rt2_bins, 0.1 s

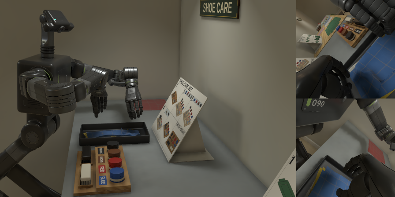R 272 -80 126, 0 2 -100, -24 97 2, 44, tips 15 17 125, 21 76 125, 4 76 125, -12 77 122, -28 79 109. L 439 -27 97, 17 -8 -98, -6 99 -9, 13, tips 16 -35 122, 21 -62 124, 4 -63 125, -12 -63 122, -27 -65 110. Base. Camera 634 -1601 602, -7 96 -25, 100 8 0

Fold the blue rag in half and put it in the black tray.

0 128 128 128 128 128 128 139 128 128 128 128 128 128 128 128 128 128 128 128 128 128 128 124 129 123 125 126 120 255 129 122 124 127 131 127 128 129 127 128 128 128 128 128 128 128 128 128
